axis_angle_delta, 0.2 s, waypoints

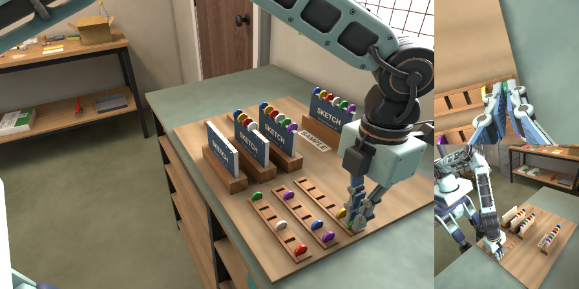R 595 -225 44, 1 0 -100, -19 -98 0, 4. Base. Camera 212 -377 457, 45 70 -56, 81 -58 -7

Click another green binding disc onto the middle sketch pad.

position: -0.2 0.5 2.9; gripper: 0.0
base: 0.0 0.0 0.0
